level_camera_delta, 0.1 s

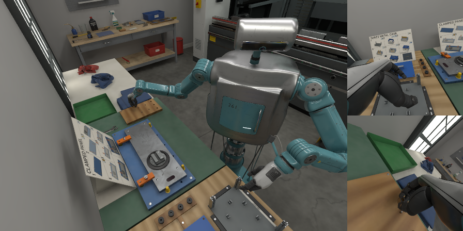R -355 794 1075, 0 100 0, -78 0 62, 8, tips 14 36 123, 25 61 126, 7 57 124. L 240 656 355, -37 87 33, 65 -1 76, 37, tips 15 -11 124, 15 -82 126, 6 -44 74. Base. Camera 828, -4 65 76, 100 7 0

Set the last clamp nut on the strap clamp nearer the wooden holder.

R498475473494483503492t503511497i498490497m499496499 L500500500500500500501t500500500i501501500m500500500 B500500500
